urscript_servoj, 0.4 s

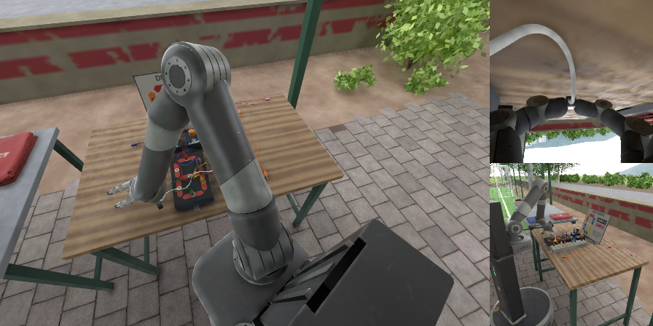R joints 17 38 42 133 -146 47 41, 603 157 838, 68 5 -73, 4 99 10, 7, tips 0 -17 157, 30 126 155, 0 13 159, -30 126 156. Torso joints 697. Base. Head -41 53. Camera -5 108 1558, 46 -39 -80, -65 -76 0
servoj([0.2889, 0.6589, 0.7381, 2.3171, -2.5559, 0.8186, 0.7239])
rq_move(243)
set_thumb([0.000, -0.017, 0.157])
set_index([0.030, 0.126, 0.155])
set_middle([0.000, 0.013, 0.159])
set_ring([-0.030, 0.126, 0.156])
set_torso([0.697])
set_base([0.000, 0.000, 0.0000])
set_head([-0.7070, 0.9234])

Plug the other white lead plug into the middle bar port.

servoj([0.3557, 0.5270, 0.7497, 2.2451, -1.9863, 0.4638, 0.3103])
rq_move(255)
set_thumb([0.000, 0.005, 0.142])
set_index([0.030, 0.126, 0.156])
set_middle([0.000, -0.021, 0.132])
set_base([0.000, 0.000, 0.0002])
